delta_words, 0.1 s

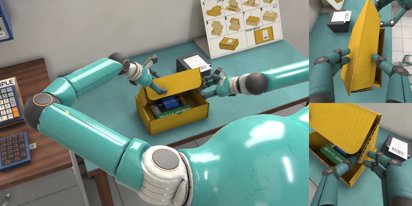R 150 827 953, -68 50 53, 52 -18 84, 17, tips 0 -16 145, 12 23 148, -12 14 146. L -12 772 916, 52 74 43, 48 16 -86, 50, tips 0 35 145, 12 -31 147, -12 -32 146. Base. Camera 952, -3 69 73, 100 4 0

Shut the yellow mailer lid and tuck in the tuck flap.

R right 12 down 2 near 17 ccw 3 open 9t500496500i500502498m500506500 L away 1 tipaway 0 close 17t500494499i500504499m500505499 B500500500
